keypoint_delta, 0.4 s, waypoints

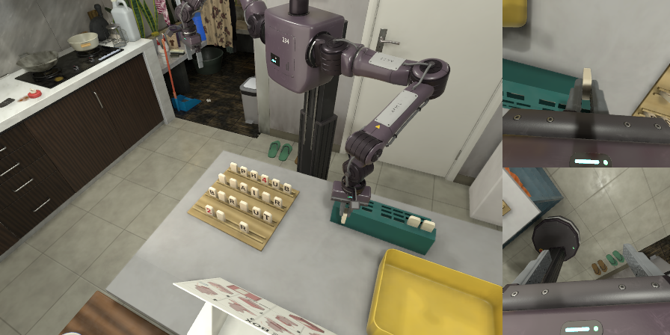R -299 553 1316, 0 100 0, -55 0 84, 110. L 264 793 590, -1 100 0, -96 -1 29, 11. Base. Camera 943, -5 69 72, 100 6 0

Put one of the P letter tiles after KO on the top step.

R500500500 L626496498513500480489500519
